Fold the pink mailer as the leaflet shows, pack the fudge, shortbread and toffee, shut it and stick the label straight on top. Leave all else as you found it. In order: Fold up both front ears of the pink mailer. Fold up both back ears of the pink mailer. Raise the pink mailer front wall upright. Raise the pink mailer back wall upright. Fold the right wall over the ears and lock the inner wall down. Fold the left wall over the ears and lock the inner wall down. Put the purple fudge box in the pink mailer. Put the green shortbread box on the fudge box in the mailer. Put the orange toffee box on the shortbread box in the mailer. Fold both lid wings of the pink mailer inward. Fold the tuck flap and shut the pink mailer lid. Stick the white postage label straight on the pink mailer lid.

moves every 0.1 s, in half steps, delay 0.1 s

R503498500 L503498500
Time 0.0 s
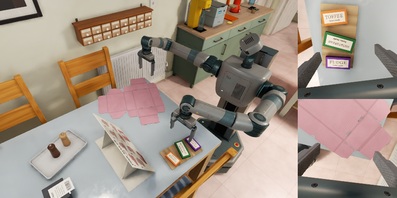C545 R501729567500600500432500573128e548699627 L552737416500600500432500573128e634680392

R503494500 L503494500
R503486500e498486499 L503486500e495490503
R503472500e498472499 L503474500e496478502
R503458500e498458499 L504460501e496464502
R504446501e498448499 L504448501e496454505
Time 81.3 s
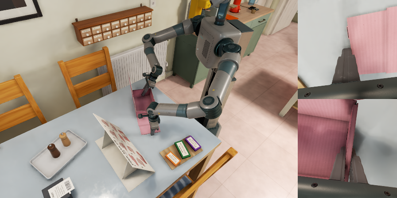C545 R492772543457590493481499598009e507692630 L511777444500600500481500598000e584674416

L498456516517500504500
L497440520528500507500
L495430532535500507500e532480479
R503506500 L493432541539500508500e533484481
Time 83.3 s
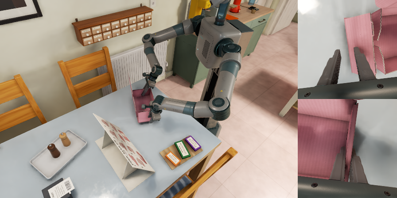C545 R492772543457590493481499598009e507692630 L507759466476593527482468593041e596671409

L493474556503486538500e530510491
L493488563504488537509
L490500564506492525500
L493508561506496515500
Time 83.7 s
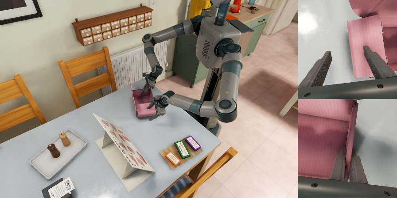C545 R492772543457590493481499598009e507692630 L505755475453585525482463591077e601674408

L493514551
L493516541503500502476
R502506501 L495510535
L495500532501502498460
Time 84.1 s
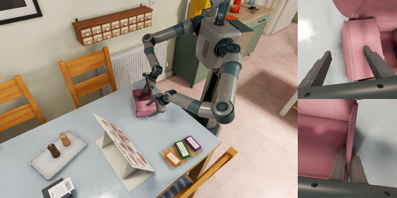C545 R492772543457590493481499598009e507692629 L504757483449582527483459590061e598678410

L496492530500502497478
L496492530497502498493
L497496523485500496500
L499502514471500495500
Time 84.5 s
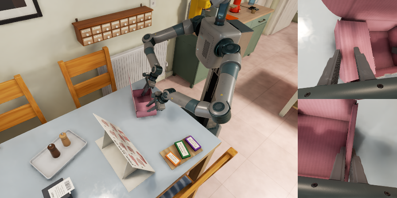C545 R492772543457590493481499598009e507692630 L503756488450582527483460590031e594679412

L501508508459500493500e426498535
L501514508458500492505e418502545
L500522510458500492500
L498530509458500492510
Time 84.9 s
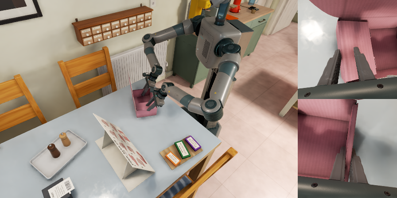C545 R492772543457590493481499598009e507692629 L503757490453588509482481596036e582679418

L498534509461500492500
L499536507462500493500
L500538503468500495500
L502538497474500494495
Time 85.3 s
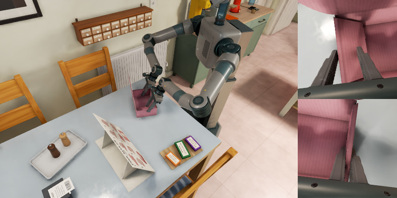C545 R492772543457590493481499598009e507692629 L502763491457590489481504598046e570683427

L503540493481500495500
L503538493490500497490e485516519
L505534491498500499490e502514504
L504528495506500499490e512508492
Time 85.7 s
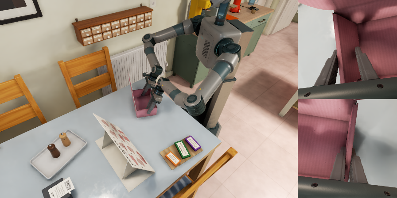C545 R492772543457590493481499598009e507692629 L503768489459589478481515597036e568685430

L504518495512500502490e524506483
L503516493513500503490e529506480
L503516493514500501490e530504478
L502514491513498503490e525502482
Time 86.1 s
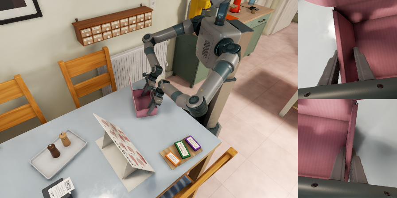C545 R492772543457590493481499598009e507692629 L503769489457589486482507598029e572685427

L503514490507498501490e516504490
L502512488501498498490
L502512491497498498490
L502512491494498498490
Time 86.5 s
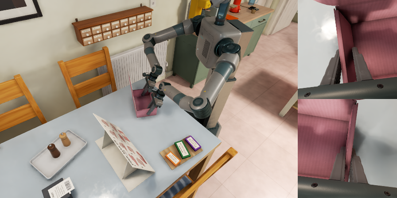C545 R492772543457590493481499598009e507692629 L503769489456589492482499598024e575685424

L502512491494500498490
hold
hold
hold
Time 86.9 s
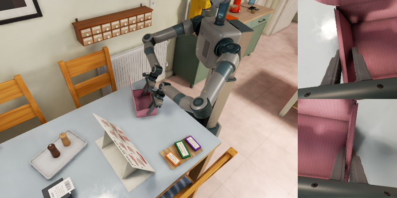C545 R492772543457590493481499598009e507692629 L503769489456589492481499598024e575685424

hold
L502502497487500497510
L500496503481500495515
L498494509477500494500
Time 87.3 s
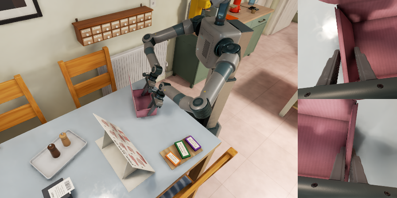C545 R492772543457590493481499598009e507692629 L503770488457590489481504598039e573686426

L499500507478500495500
L500506503
L502506501493500499490
L502506497
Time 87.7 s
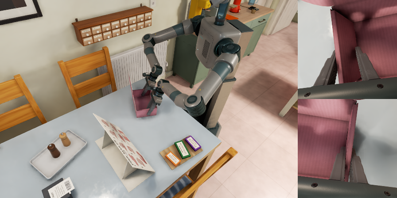C545 R492772543457590493481499598009e507692629 L503770488459589480481513597038e568686430

L502506497504500501490
L504508495509500502490
L502508494512500502490
L502508494514500501490
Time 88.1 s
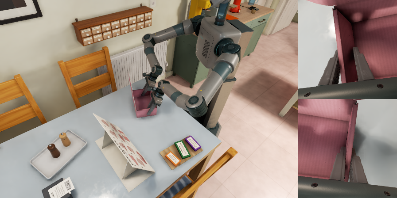C545 R492772543457590493481499598009e507692629 L503770488458589485482508598027e571686428

L502508494513498503490
L502508494509498502490
L502506494503498500490
L501506496498500499490
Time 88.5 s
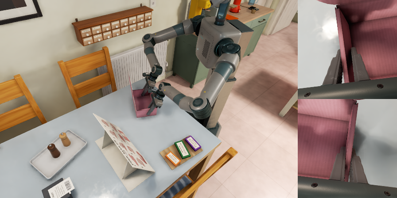C545 R492772543457590493481499598009e507692629 L503770488456590492481500598018e575686424

L501506496496500499491
L500506497496500499492
L500506497496500499492
L500506497496500499492
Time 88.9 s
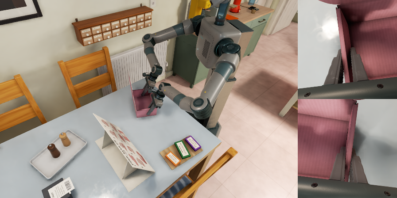C545 R492772543457590493481499598009e507692629 L503770487457590492481500598015e576686424

hold
hold
hold
hold
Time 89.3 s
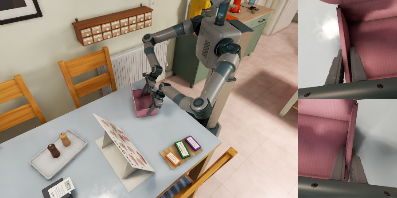C545 R492772543457590493481499598009e507692629 L503770487457590491481500598014e576686424

hold
L500506500
hold
hold
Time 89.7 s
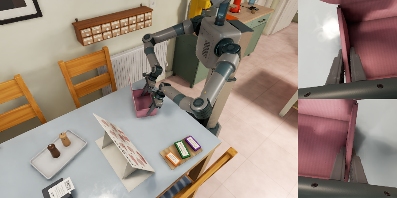C545 R492772543457590493481499598009e507692629 L503770487457590491481501598012e575686424

L500500500
L500494500
L500492500
hold
L500494503
hold
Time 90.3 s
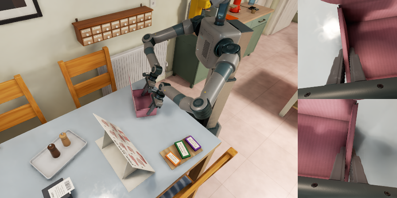C545 R492772543457590492481499598009e507692630 L503770487457590491481501598010e575685424

hold
R502506501503500500527 L500500503
L500502503
hold
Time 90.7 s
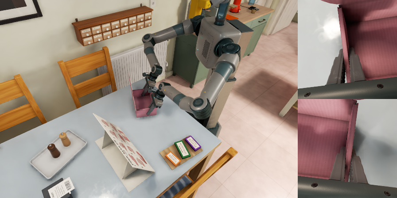C545 R492773543457590492481499598036e507692630 L503770487457590491481501598010e575685424

R502492501 L502502501500500500496
R502454501 Le492494504
R502410501
R500378503
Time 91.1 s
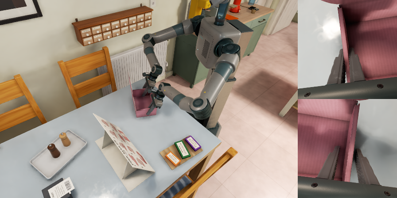C545 R492767543457590493481498598036e506689629 L503770487457590491481501598009e575685424

R501372498
R504398470496500492500
R504432434491498483496
R502472399486498473500
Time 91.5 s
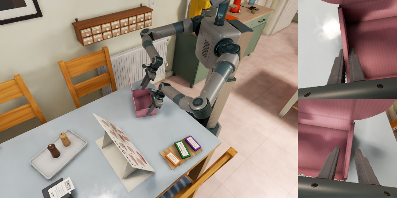C545 R492749539461591491481501598032e503679627 L503770487457590491481501598009e575685424

R498494378482496465481
R494508367479496463500
R489512366479496463487e515532420
R489512366478496464500
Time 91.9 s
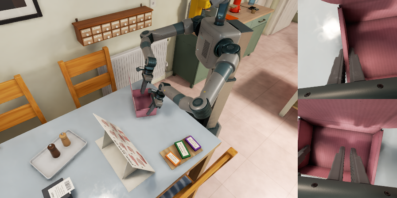C545 R491750517481596481480515597000e504680615 L503770487457590491482501598009e575685424

R495510365481496467500
R506506364483496473500
R517504370486498479500
R520518398490498487500
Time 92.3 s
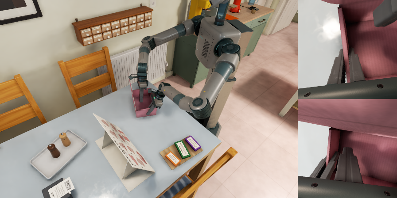C545 R491751494499596472482527595000e508684597 L503770487457590491482501598009e575685424

R515532433493500492500
R507542469
R502540491
R500534503
